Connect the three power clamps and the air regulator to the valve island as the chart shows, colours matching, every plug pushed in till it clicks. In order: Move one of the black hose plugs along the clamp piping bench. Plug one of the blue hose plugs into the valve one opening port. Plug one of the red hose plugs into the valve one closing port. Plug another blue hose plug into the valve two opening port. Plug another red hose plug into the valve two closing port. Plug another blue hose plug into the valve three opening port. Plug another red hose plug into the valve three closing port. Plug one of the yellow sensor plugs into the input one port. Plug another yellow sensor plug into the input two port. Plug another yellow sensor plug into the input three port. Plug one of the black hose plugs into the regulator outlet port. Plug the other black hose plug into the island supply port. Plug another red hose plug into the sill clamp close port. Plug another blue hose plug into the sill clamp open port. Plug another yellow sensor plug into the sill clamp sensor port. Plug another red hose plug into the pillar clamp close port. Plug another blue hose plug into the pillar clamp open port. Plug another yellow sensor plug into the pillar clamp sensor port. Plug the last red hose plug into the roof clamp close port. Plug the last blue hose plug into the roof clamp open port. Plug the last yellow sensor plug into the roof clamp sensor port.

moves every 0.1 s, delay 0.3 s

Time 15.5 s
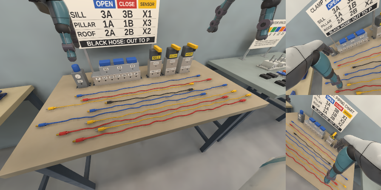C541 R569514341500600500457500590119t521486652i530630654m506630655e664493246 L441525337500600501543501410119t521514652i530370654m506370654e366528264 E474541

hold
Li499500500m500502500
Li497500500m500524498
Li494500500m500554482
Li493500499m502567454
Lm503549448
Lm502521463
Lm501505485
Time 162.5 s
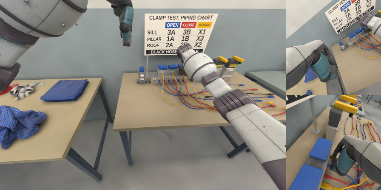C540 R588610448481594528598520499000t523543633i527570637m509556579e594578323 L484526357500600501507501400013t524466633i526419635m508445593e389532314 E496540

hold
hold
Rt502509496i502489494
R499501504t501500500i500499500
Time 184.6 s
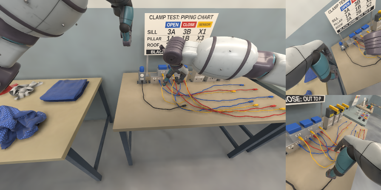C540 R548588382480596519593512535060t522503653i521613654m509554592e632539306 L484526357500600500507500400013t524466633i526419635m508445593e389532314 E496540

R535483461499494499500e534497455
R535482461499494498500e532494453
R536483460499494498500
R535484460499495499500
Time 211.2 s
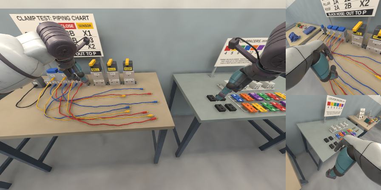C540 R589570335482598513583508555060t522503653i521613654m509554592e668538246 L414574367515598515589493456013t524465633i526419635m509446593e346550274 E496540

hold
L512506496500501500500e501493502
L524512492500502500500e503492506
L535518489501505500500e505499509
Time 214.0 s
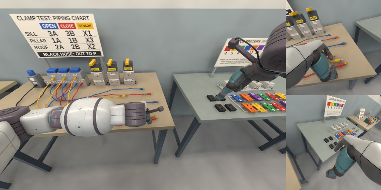C540 R589570335482598513583507555060t522503653i521613654m509554592e668538246 L507624347532594512526503403013t524465633i526419635m509446593e381581302 E496540

hold
L509500501
L518501502
L528503503e527507515
L532505504501499500500e532506517
L530510504e531508514
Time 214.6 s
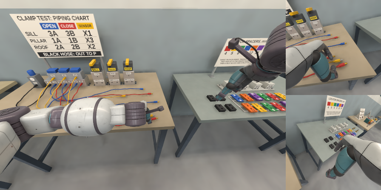C540 R589570335482598513583507555060t522503653i521613654m509554592e668538246 L508624347532594512526503403013t524465633i526419635m509446593e382581302 E496540

L524514503e525510509
L515517502
L506515501
L496509500
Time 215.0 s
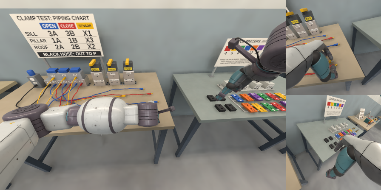C540 R589570335482598513583507555060t522503653i521613654m509554592e668538246 L520626348532594512526504404013t524465633i526419635m509446593e394584308 E496540

L488503500
L484500499
L484500497e485495494
L485500497
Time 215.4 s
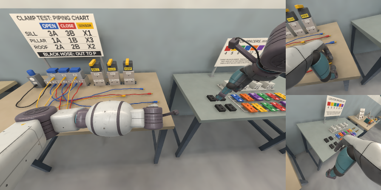C540 R589570335482598513583507555060t522503653i521613654m509554592e668537246 L523632349532594512526504404013t524465633i526419635m509446593e397587308 E496540

L485500499
L485500499
L486500498
L491500498
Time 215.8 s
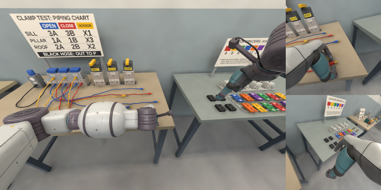C540 R589570335482598513583507555060t522503653i521613654m509554592e668537246 L517632348532594513526504404013t524465633i526419635m509446593e391586306 E496540

hold
L505500501
L509501503i500499499
L508502502e509499505
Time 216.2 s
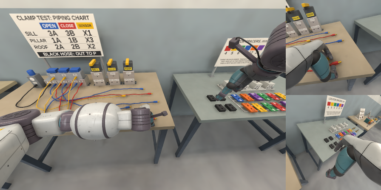C540 R589570335482598513583507555060t522503653i521613654m509554592e668537246 L511632348532594513526504404013t524465633i526419635m509446593e386586303 E496540

L503503501
L500502500
Li500500501
hold
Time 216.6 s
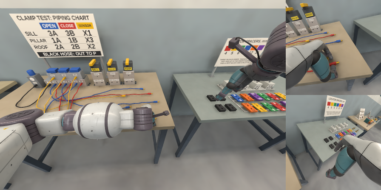C540 R589570335482598513583507555060t522503653i521613654m509554592e668537246 L514632348532594512526504404013t524465633i526418635m509446593e388586304 E496540

hold
hold
L500502500
L500503500
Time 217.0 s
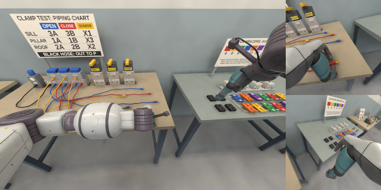C540 R589570335482598513583507555060t522503653i521613654m509554592e668538246 L514633348532594513526504404013t524465633i526418635m509446593e388586304 E496540

Li499501500
Lm499500501
hold
hold
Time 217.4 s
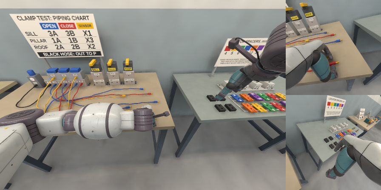C540 R589570335482598513583507555060t522503653i521613654m509554592e668538246 L514633348532594513526504404013t524465633i526418635m509446593e388586304 E496540

Li499499501
Lt500497500i500503500
Lt500496500i500505500
Lt500496500
